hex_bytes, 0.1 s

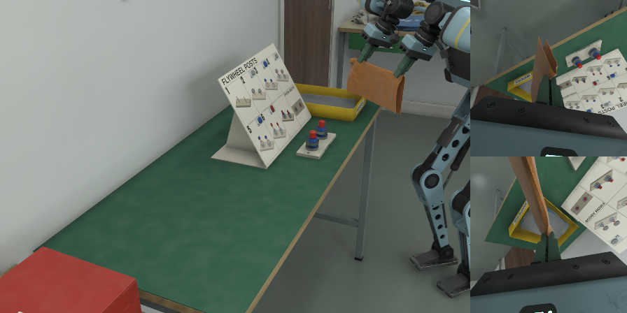R 418 507 1676, -46 87 16, -82 -35 -45, 2. L 498 509 1516, -45 88 15, -83 -35 -45, 2. Base. Camera 721, -2 46 89, 100 4 0

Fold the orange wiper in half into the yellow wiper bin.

800800800800800800F91800800800800800800F907AF74482B
